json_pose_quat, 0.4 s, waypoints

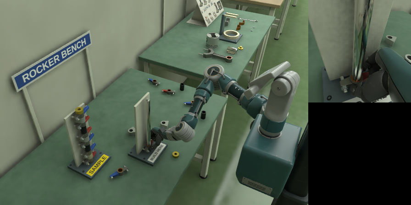R 538 -3 782, 37 39 -84, 80 -60 7, 14, tips 16 27 124, 15 66 125, 6 45 63, -10 43 56, -22 42 51. Base. Camera 32 826 1825, 39 -67 -63, -87 -50 0
{"arm": {"position": [0.538, -0.003, 0.782], "rotation": [0.092, -0.855, -0.437, -0.265], "gripper": 0.014, "thumb": [0.016, 0.027, 0.124], "index": [0.015, 0.066, 0.125], "middle": [0.006, 0.045, 0.063], "ring": [-0.010, 0.043, 0.056], "little": [-0.022, 0.042, 0.051]}, "base": [0.000, 0.000, 0.000]}

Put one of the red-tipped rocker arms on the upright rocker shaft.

{"arm": {"position": [0.540, -0.002, 0.781], "rotation": [0.092, -0.854, -0.437, -0.266], "gripper": 0.017, "thumb": [0.015, 0.025, 0.124], "index": [0.015, 0.069, 0.125], "middle": [0.006, 0.045, 0.064], "ring": [-0.010, 0.044, 0.056], "little": [-0.021, 0.042, 0.051]}}
